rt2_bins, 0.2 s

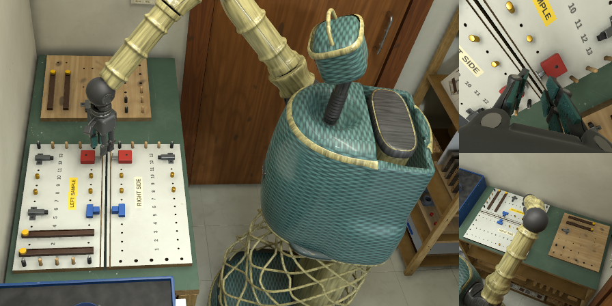R 727 -91 92, 0 0 -100, 75 -66 0, 36. Base. Camera 479 1203 1472, -9 -69 -72, -99 -1 14

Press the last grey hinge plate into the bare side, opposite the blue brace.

0 141 95 128 129 128 157 174 128 128 128
